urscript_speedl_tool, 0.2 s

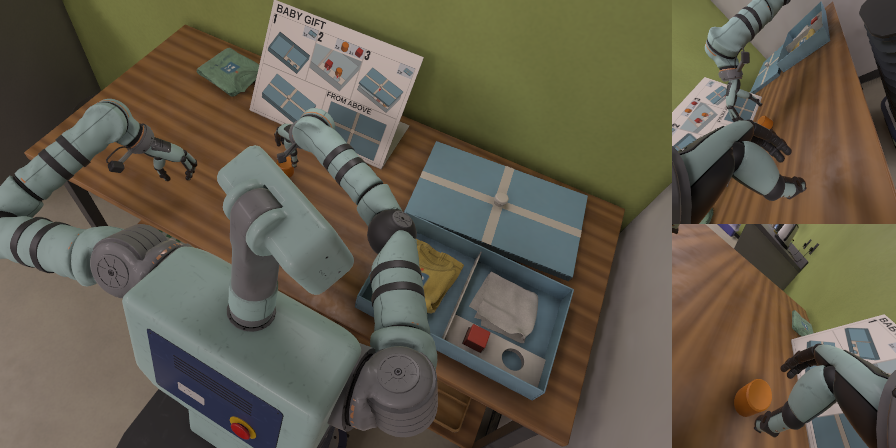R -62 912 812, -3 100 5, -50 -6 86, 62, tips 12 2 105, 17 77 106, 3 76 105. L -307 891 708, 0 100 0, -98 0 -21, 32, tips 13 -17 105, 18 -62 106, 3 -62 105. Base. Camera 994, 5 83 55, 100 -7 0

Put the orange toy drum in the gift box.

speedl(in_tool([0.008, 0.023, 0.113, 0.00, 0.00, 0.00]), a=5) # right
rq_move(60) # right
set_thumb([0.000, 0.000, 0.000]) # right
set_index([0.000, 0.000, 0.000]) # right
set_middle([0.000, 0.000, 0.000]) # right
speedl(in_tool([0.000, 0.000, 0.000, 0.00, 0.00, 0.00]), a=5) # left
rq_move(152) # left
set_thumb([0.000, 0.000, 0.000]) # left
set_index([0.000, 0.000, 0.000]) # left
set_middle([0.000, 0.000, 0.000]) # left
set_base([0.000, 0.000, 0.00])
